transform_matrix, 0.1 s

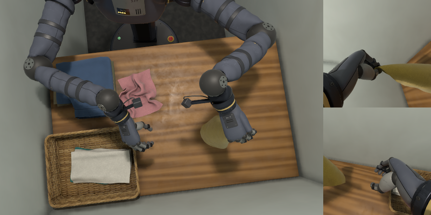R 628 91 292, 7 57 -82, 99 3 11, 36, tips 15 21 125, 21 72 125, 4 73 126, -13 73 122, -28 74 109. L 611 386 422, 16 59 -79, -95 -11 -27, 0, tips 18 -43 123, 22 -54 127, 5 -45 124, -13 -47 122, -28 -49 109. Base. Camera 604 134 1169, -10 0 -100, -2 100 0
right matrix: -0.089 0.994 0.068 0.628 0.818 0.034 0.574 0.091 0.568 0.106 -0.816 0.292; gripper: 0.036; thumb: 0.015 0.021 0.125; index: 0.021 0.072 0.125; middle: 0.004 0.073 0.126; ring: -0.013 0.073 0.122; little: -0.028 0.074 0.109
left matrix: 0.253 -0.955 0.156 0.611 -0.797 -0.114 0.594 0.386 -0.549 -0.274 -0.789 0.422; gripper: 0.000; thumb: 0.018 -0.043 0.123; index: 0.022 -0.054 0.127; middle: 0.005 -0.045 0.124; ring: -0.013 -0.047 0.122; little: -0.028 -0.049 0.109
base: 0.000 0.000 0.000

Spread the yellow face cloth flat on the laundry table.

right middle: 0.004 0.073 0.125; ring: -0.013 0.072 0.121
left matrix: 0.232 -0.958 0.171 0.618 -0.803 -0.089 0.589 0.395 -0.549 -0.274 -0.789 0.422; thumb: 0.022 -0.082 0.098; index: 0.019 -0.025 0.112; middle: 0.005 -0.035 0.118
